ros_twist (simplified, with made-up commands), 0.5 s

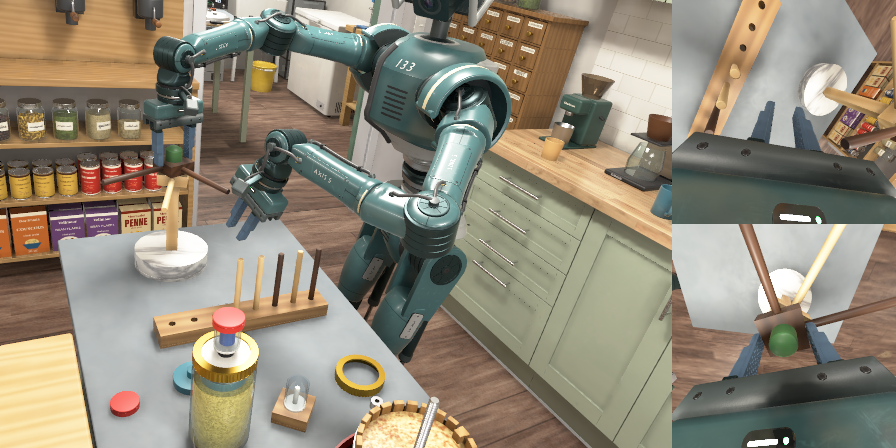R 581 13 1063, -1 0 -100, 85 53 -1, 60. L 464 180 985, 31 -22 -92, 46 -82 35, 27. Base. Camera 637 1122 1518, -33 -82 -46, -94 29 16

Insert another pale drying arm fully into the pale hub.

right_twist: {linear: {x: 0.000, y: 0.000, z: 0.000}, angular: {x: 0.00, y: 0.00, z: 0.00}}
right_gripper: {position: 0.049}
left_twist: {linear: {x: 0.050, y: 0.106, z: 0.012}, angular: {x: -0.02, y: 0.69, z: 0.15}}
left_gripper: {position: 0.027}
cmd_vel: {linear: {x: 0.000, y: 0.000}, angular: {z: 0.000}}
